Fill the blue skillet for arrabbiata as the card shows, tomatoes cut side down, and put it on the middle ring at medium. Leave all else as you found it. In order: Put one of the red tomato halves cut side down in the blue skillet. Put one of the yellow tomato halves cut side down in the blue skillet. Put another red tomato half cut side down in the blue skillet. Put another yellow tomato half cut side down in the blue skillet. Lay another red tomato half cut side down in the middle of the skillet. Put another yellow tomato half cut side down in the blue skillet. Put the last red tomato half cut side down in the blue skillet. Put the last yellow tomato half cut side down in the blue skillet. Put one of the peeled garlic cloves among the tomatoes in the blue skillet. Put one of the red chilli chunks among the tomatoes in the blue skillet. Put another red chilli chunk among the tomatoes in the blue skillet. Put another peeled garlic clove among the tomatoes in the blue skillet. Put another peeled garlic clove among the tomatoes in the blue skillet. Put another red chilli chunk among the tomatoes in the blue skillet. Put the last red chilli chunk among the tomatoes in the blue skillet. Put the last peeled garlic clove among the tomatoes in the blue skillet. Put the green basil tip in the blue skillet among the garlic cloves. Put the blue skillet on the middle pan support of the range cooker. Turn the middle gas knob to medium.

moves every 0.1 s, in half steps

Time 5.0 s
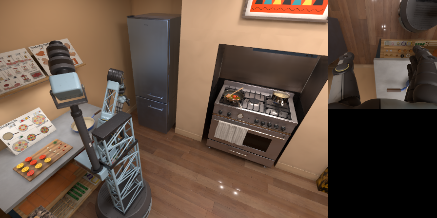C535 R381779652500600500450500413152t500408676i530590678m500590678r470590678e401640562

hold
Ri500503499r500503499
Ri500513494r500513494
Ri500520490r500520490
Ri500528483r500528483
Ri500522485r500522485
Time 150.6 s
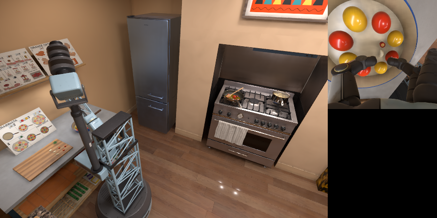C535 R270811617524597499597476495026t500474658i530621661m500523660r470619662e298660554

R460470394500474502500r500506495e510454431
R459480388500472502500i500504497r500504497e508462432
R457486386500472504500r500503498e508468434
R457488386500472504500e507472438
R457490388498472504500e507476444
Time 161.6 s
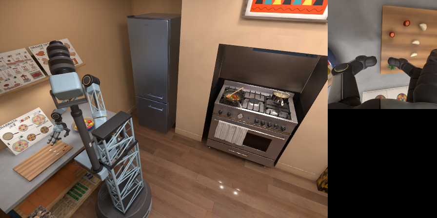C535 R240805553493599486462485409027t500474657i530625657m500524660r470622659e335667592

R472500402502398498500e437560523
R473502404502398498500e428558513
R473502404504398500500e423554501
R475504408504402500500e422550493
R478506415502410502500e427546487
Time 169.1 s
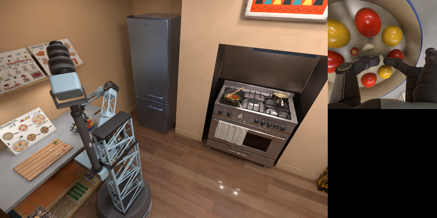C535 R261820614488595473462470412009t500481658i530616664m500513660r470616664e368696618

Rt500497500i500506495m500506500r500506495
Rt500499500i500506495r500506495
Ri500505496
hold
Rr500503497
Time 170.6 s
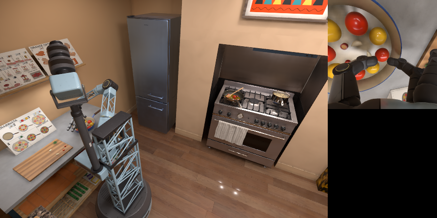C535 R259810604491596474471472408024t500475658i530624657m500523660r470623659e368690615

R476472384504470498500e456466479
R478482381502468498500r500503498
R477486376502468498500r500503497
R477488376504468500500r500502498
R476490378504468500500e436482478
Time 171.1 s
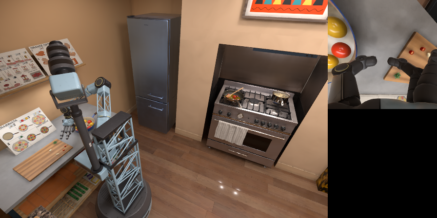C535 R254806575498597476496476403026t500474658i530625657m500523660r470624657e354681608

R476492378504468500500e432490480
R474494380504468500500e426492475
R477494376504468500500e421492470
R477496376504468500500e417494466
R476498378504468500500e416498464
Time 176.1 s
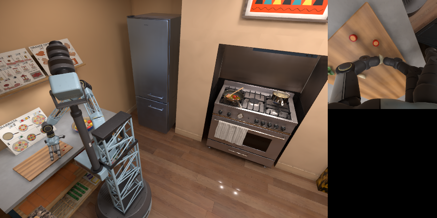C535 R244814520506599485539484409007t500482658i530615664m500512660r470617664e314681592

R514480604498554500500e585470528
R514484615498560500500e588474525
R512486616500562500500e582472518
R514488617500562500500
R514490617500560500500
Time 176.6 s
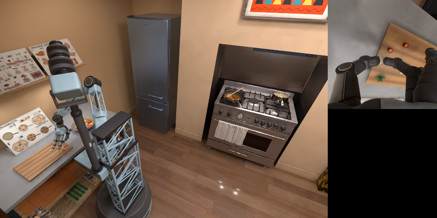C535 R248810552496598483482483403007t500482658i530615664m500512660r470617664e336673598

R514492617500562500500
R514492617500562500500
R512492616500562500500e552484502
R514492619500562500500e546488502
R514494617500562502500
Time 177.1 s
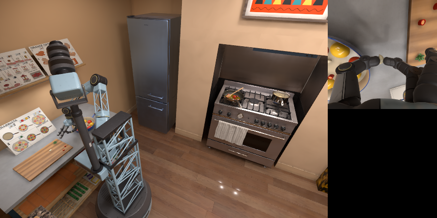C535 R251808584487598486432481429007t500482658i530615664m500512660r470617664e350669598

R514494617500560502500
R512496614500560500500
R512496616500562500500
R512498614502562500500e507492495
R513500606502556500500
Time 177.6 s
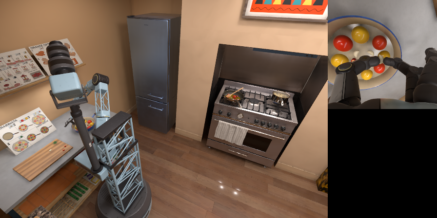C535 R255807614481598495405481476007t500482658i530615664m500512660r470617664e355666597

R511502592502548500500
R506504565502534500500
R503504539502522500500
R502504516
R500500504
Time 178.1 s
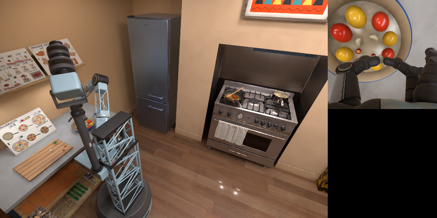C535 R256808627481598499402481499007t500482658i530615664m500512660r470617664e354666597

R500500498502500500500
hold
hold
hold
R502514500
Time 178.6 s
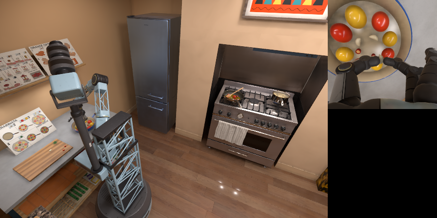C535 R256808627480598500402480499007t500482658i530615664m500512660r470617664e354666597

R502532500
R500548500
R498552500
R500540500
R500524500r500502498
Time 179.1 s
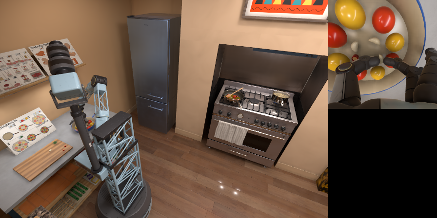C535 R256818627481598499402481499007t500482658i530615664m500512660r470617664e350671600

R502508500t500501500m500499500r500501499
Rt500499500m500501500r500501500
hold
Rt500498500m500502500
Rt500497500i500503498m500505500r500504497
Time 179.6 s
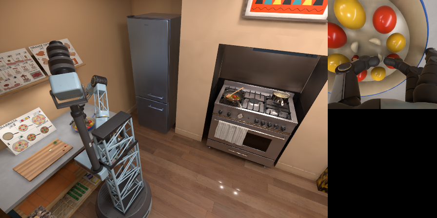C535 R256819627481598500402481499009t500481658i530615664m500513660r470616664e349671600

Ri500506495m500506500r500506495
Ri500507495r500506495
Ri500505496
hold
hold
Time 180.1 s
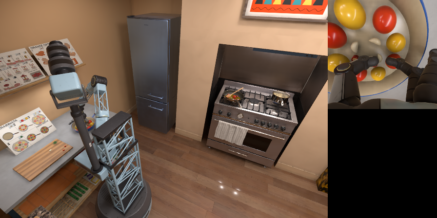C535 R256819627481598500402481499016t500479658i530622659m500519660r470621660e349671600

Ri500501499
Rt500501500i500502499r500503497
hold
Ri500501499r500504496
R500498500
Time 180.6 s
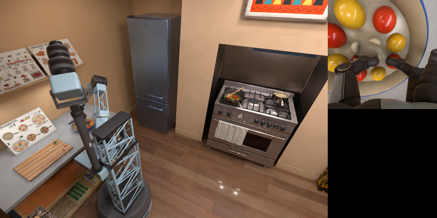C535 R256819627481598500402481499016t500479658i530624657m500519660r470621660e349671600

R500484496500498500500
R499468488500492500500t500498500m500501500r500503497e521490496
R497452461500472500500t500495500m500505500
R492448431500448500500
R490458402500430498500r500503497
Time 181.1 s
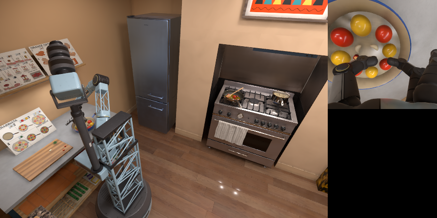C535 R255809616481598495406481473024t500476658i530624657m500523660r470620661e355668599

R488472386500418498500
R486484379498412498500r500503497e508518517
R486488379498412498500r500503497e498526520
R487490378498412498500r500503497e484528518
R487492376500412498500r500503497e472528517
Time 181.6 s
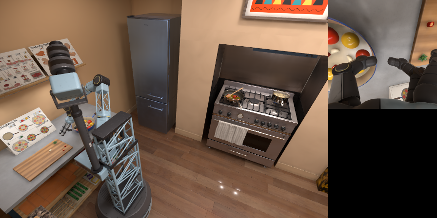C535 R252805585491598485453483414026t500474658i530624657m500524660r470617663e355671601

R487496376500412500500r500503497
R487498378500412500500
R487500376500412498500r500505496
R484500379500412498500r500506495e429534504
R488504386500418500500r500505496e429536502
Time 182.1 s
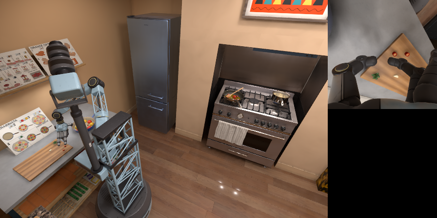C535 R249805553504599485530484406026t500474658i530624657m500524660r470619662e341678603

R490508402500430500500r500505496e432532496
R493508429500450500500r500505496
R495508457498470500500r500505496
R500504482498486500500
R501502494
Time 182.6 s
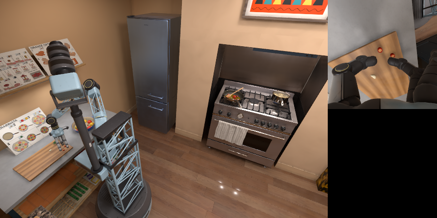C535 R248807540509599487559484421026t500474658i530624657m500524660r470623658e329683602

Rr500502498
hold
hold
R504514502
R509532505
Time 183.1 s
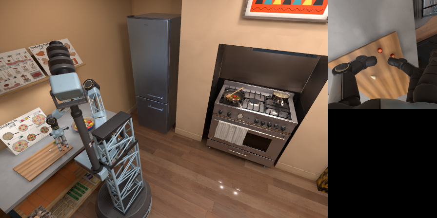C535 R248809540509599487559484421026t500474658i530624657m500524660r470623659e329684602

R509548505
R507554505
R504544500e485526510
R502526502
R500510500
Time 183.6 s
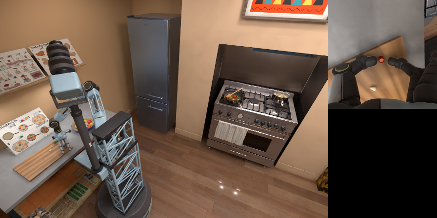C535 R250819540509599487559484421025t500475658i530624657m500524660r470623659e325689604

hold
hold
Rt500501501m500498500r500502498
Rt500504501m500494500
hold
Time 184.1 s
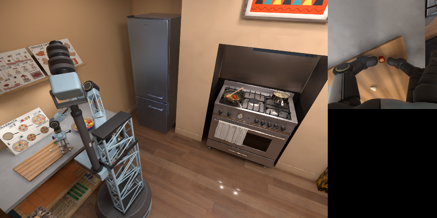C535 R250819540509599487559485421020t500477657i530624657m500520661r470622659e325689604

Rm500494500
Rt500503500m500494499
Rt500503500m500494499
Rt500499500m500498499
Rt500499500i500498502r500501499
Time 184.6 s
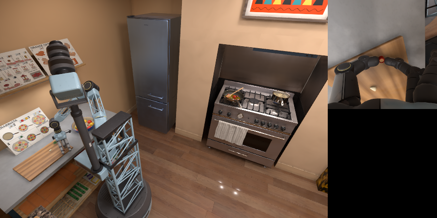C535 R250819540509599487559484421012t500480657i530624657m500515660r470622659e325689604

R500502500i500495504m500499499r500499500
Rt500501500i500494505m500498499r500499501
Ri500494505
Rr500501499
hold
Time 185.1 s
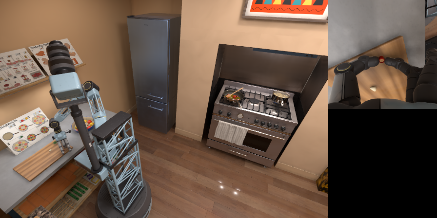C535 R250819540509599487559484421012t500480657i530618663m500515660r470620661e325689604

hold
R500498500i500498501r500498501
R500494502
R501482506500502500500r500497502
R504468517500504500500
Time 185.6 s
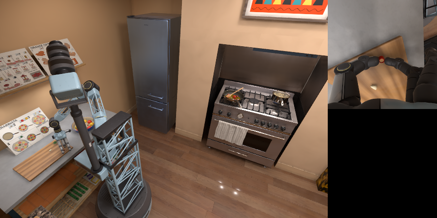C535 R250817541509599487558484420012t500480657i530615664m500515660r470617663e326688604

R513458544498508498500
R519454575496514498500e574484519
R526462600496520498500e588492525
R529472610496524498500e588498525
R528480616496524498500e582502522
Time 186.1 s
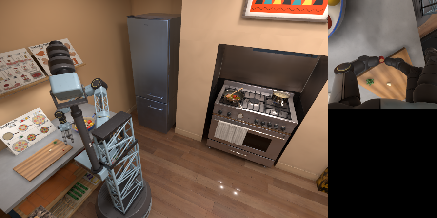C535 R255807564508598483545481413012t500480657i530615664m500515660r470616664e345685608

R530486618496524498500e576508521
R530492618496524498500
R530496618496524498500
R530500618496524498500e557518515
R530504616496524498500e552524516
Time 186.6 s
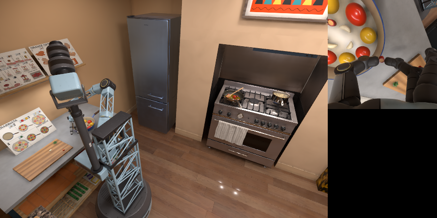C535 R263805595505597477524476406012t500480657i530615664m500515660r470616664e363688613

R529510608496522500500e544526515
R525512596498520500500e533522514
R518514569500514498500e519518510
R509514539500508498500e507514507
R502510514
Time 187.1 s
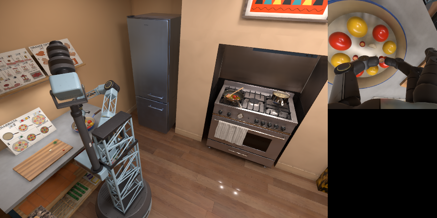C535 R268808614503596473512473404012t500480657i530615664m500515660r470616664e371694617

hold
R500500500502500500500
hold
hold
hold
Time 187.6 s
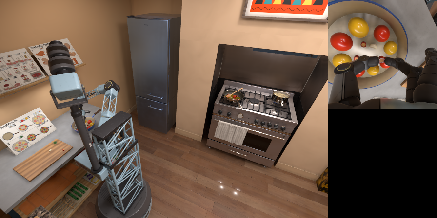C535 R268809614503597474512474404012t500480657i530615664m500515660r470616664e371694617

R500514500500506500500
R500532502500510500500
R502548502500510500500
R500552500500508500500
R500540500
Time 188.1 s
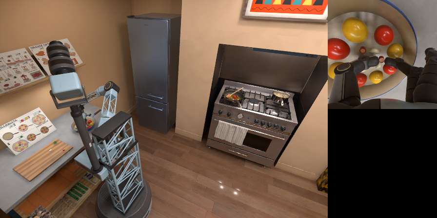C535 R268819614501596474505474404012t500480657i530615664m500515660r470616664e369698618

R498524500
Rm500499500
Rt500499500m500501500
R500500500
Rt500498500m500501500
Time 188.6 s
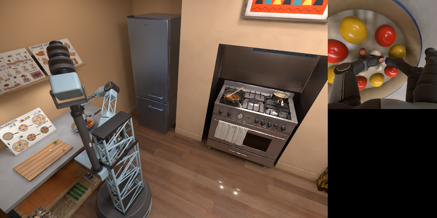C535 R268821614501597474505474404014t500479658i530615664m500516660r470616664e369699619

Rt500498500m500501500
Rt500498500m500502500
Rt500499500i500502498m500503500r500502499
hold
Ri500502499
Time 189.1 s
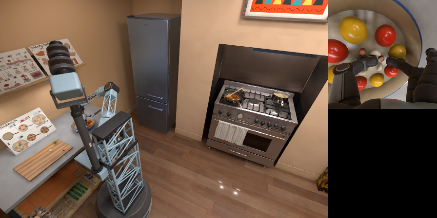C535 R268821614501597474505474404018t500477657i530616663m500519660r470618662e369699619

hold
Ri500503498r500502498
hold
R500496500
R500482496t500501500
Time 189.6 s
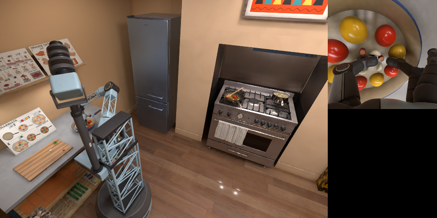C535 R268820614501597474505474404019t500477657i530620661m500519660r470620661e369699619

R497466488500498500500t500499500i500502499m500502499r500502499e509484493
R491452459502490500500t500497501i500503498m500504500r500503498
R485448428502482500500t500497500i500503497m500504500r500503497
R480456399504478500500i500502498r500502498
R476470384504474500500t500499500i500504497r500502498e464466482
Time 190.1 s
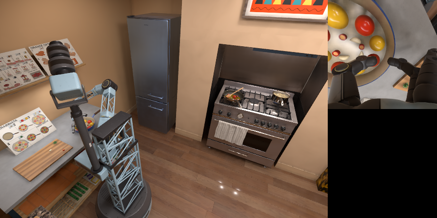C535 R265809597504597477517477404025t500475658i530621661m500523660r470621661e366690614

R476482378502472500500i500503497r500505496
R474486378502472500500i500503497
R476488378502474500500r500503497e442478481
R475490376502474502500e438484480
R474492378502472502500e434488480
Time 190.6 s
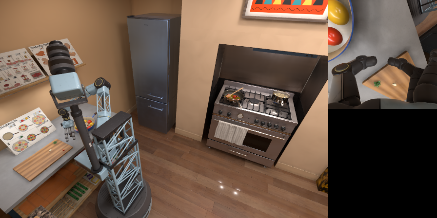C535 R258806565508598482541480411026t500474658i530624657m500524660r470625657e352683609

R474494378504472502500e426490475
R475496376502474502500
R476500378502474502500
R477502386502474502500
R480506399502476502500e425504473
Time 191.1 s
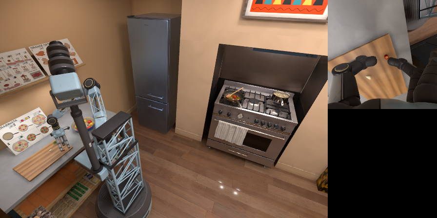C535 R252805534510599487562484423026t500474658i530624657m500524660r470625657e331680601

R486508430500484502500e446510481
R493508459500492502500e469508490
R496504481500496500500
hold
hold
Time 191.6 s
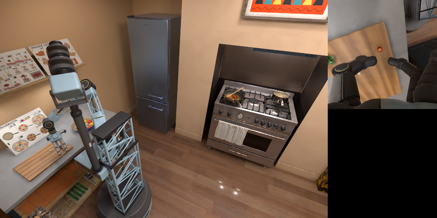C535 R250807526511599488566484427026t500474658i530624657m500524660r470625657e322682597

R502500502
hold
hold
R505514505
R509530507
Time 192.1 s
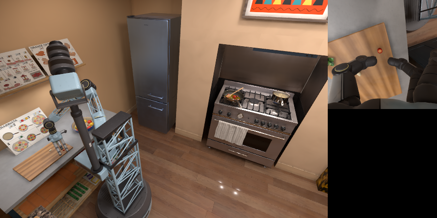C535 R251809527511599488566484427026t500474658i530624657m500524660r470625656e322682598

R509548507
R507554505
R505544505
R502526500
R500510500500500502500
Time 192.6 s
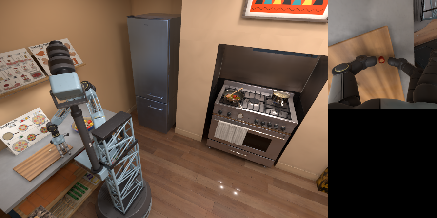C535 R253819528511599488566484427026t500474658i530624657m500524660r470625657e319687599

R500504500
hold
Rt500501501m500498500
Rt500504501m500495500
Rm500495500
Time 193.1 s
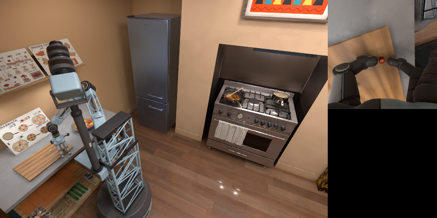C535 R252819528510599488566485427022t500476657i530624657m500522660r470625656e319687599

Rm500495500
Rt500503501m500495500
Rm500495500
Rt500503501m500495500
Rt500499500m500499499r500499501
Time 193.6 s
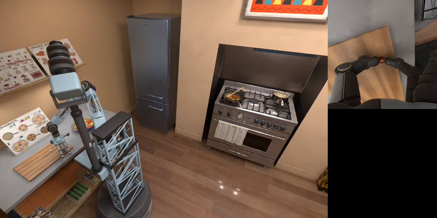C535 R252819528510599488566485427012t500480658i530624657m500515661r470625657e319687599

Ri500497503m500499499r500496504
Ri500494505m500499498r500494505
Rt500501500m500497499
hold
Ri500497502r500497503
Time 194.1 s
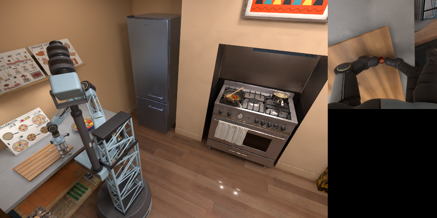C535 R252819528510599488566485427012t500480657i530618662m500515660r470619662e319687599

hold
R500498498
R500494500i500499501r500501499
R499480508500504500500e515496506
R500466520498512498500
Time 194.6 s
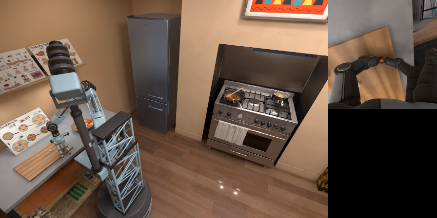C535 R252816529510599488565484425012t500480658i530616664m500515660r470616664e320686600

R504458553496528498500
R504458585496544498500
R505464609494556497500
R504472619494562497500e594488525
R505482624494566497500e592494525
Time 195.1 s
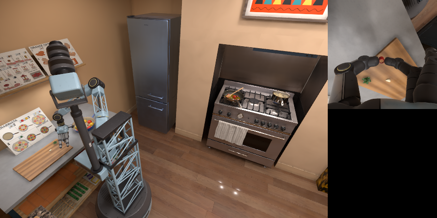C535 R253807553505598480525479405012t500480658i530616664m500515660r470616664e340681605

R507486624494566499500
R507490624494566499500
R507492626494566501500
R505496626494566501500e565502510
R505498626494566503500
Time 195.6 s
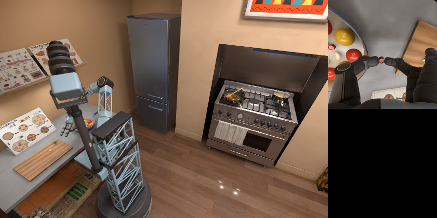C535 R254805583492596475472473408012t500480658i530616664m500515660r470616664e360680608

R507502624494566503500
R507502622496564503500
R506508614498560504500
R504512601498554504500e524504505
R503514573500540504500
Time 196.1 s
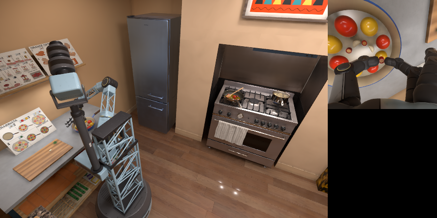C535 R256806616475595479426467441012t500480658i530616664m500515660r470616664e370681609

R503514543500524502500
R500508516
R500502504502502500500
hold
hold
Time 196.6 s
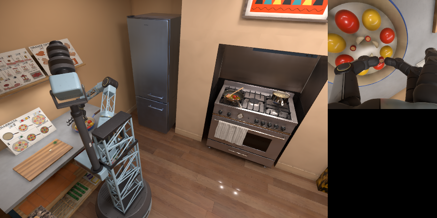C535 R256808620473594481422467447012t500480658i530616664m500515660r470616664e370681610

hold
hold
R500514498
R500532498
R500548500
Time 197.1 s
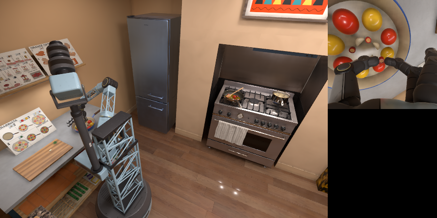C535 R256812620473594482422467446012t500480658i530616664m500515660r470616664e369683611

R502552500
R502540498
R500522500m500499500r500503498
R500508500t500501500r500501499
Rt500499500m500501500r500499500
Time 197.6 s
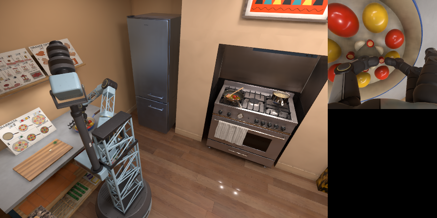C535 R256820620473594481422467446012t500480658i530616664m500515661r470617664e367687613

Rr500499501
R500500500t500498500m500501500r500498502
Rt500498500m500501500r500497502
Rt500498500m500502500r500499500
Ri500502499m500503500r500503498
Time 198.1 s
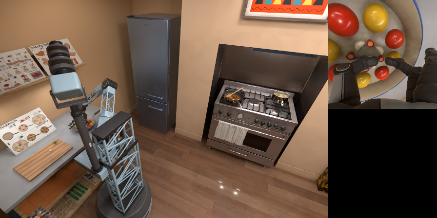C535 R256820620473594482422467446016t500477658i530616664m500517661r470614666e367687613

Rt500500501i500505496r500507495
Rt500501500
Ri500502498r500503498
Ri500505496
Ri500505496
